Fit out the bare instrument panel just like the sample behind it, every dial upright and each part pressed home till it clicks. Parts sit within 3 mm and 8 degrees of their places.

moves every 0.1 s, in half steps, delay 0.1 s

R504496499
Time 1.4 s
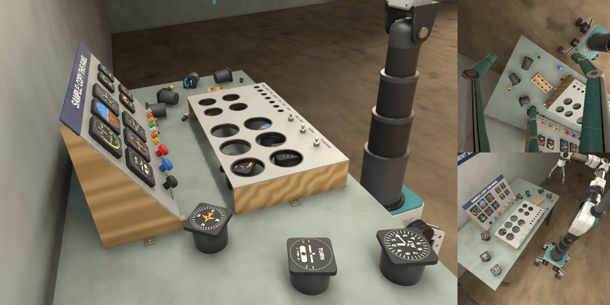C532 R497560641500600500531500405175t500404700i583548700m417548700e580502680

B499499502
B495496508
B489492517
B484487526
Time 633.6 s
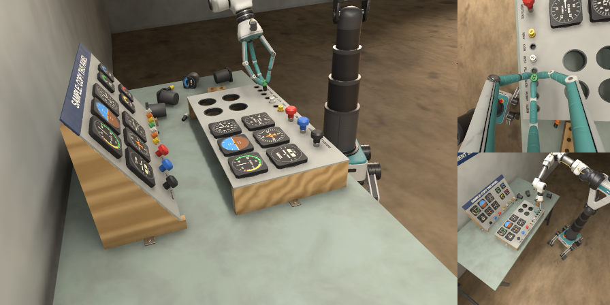C532 R522613542522591465406529518013t500488699i511507700m488506700e475510642

R517514480496466522500
R513514488496476516500
R508510493498486509500
hold
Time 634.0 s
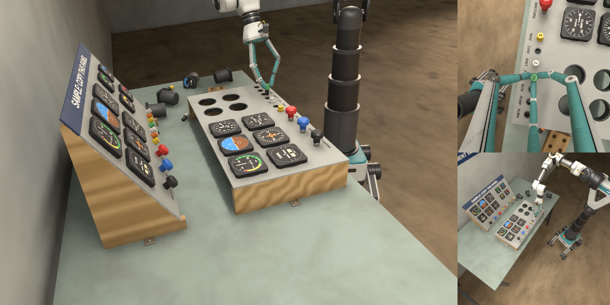C532 R524616539518592466402520502013t500488699i511507700m488506700e475516638

R504500499
hold
Rt501512496i485487493m511495496
hold
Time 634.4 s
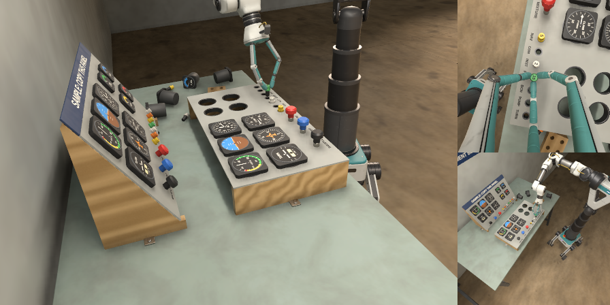C532 R524616539518592466402519501013t500488699i511507700m488506700e475517638

hold
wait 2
R506496505
hold
R506496505
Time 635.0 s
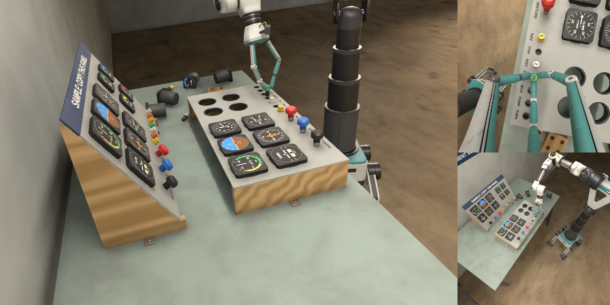C532 R524616539518592466402519501013t500488699i511507700m488507700e475517638

hold
hold
R503508503501498498500
R501518504503498497500t501514494i482486491m513492494
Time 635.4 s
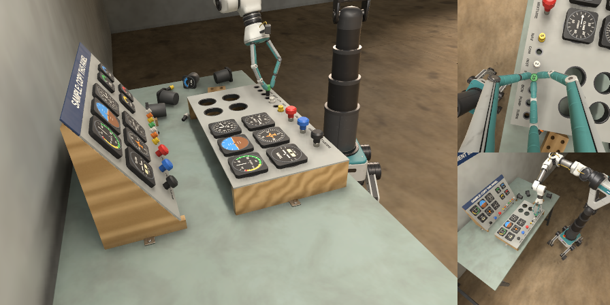C532 R524616539518592466402520501013t500488699i511507700m488507700e475517638

R501526504503498497500t501515494m514491494
R503532503t501515494i481485491
R506536505t501515495
R504538505t501514495m514492494
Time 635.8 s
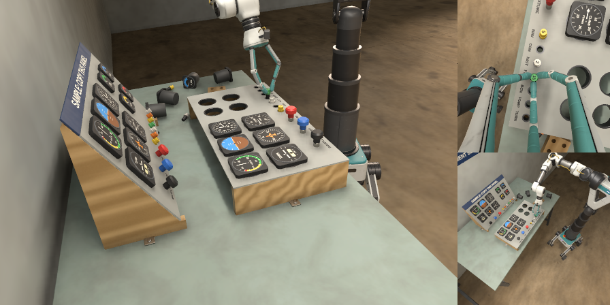C532 R524621539520592468402521500012t500489699i511507699m488507699e475519637

R503538503t501514495
R503536503t501516494i479484490m517490493
R505532503t501519493i476484489m517490494
R505528503t500520492i473486487m522487491
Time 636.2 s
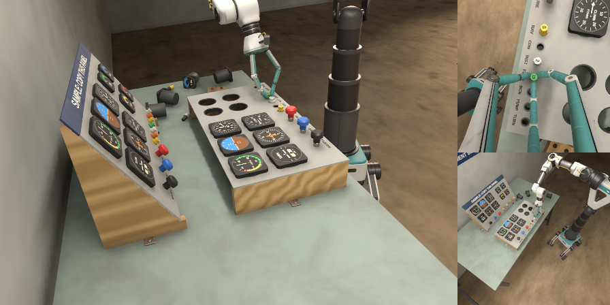C532 R524624539520592466402521500011t500488699i513505699m491505696e475521636

R505516503
R505504503m521488492
R504492501
R504484501
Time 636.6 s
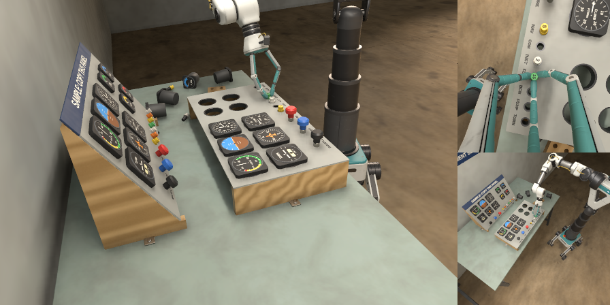C532 R524624539520592467402521500011t500489698i513506699m491505697e475521637

R505482503502500499500
Ri473484488m523486490
hold
hold
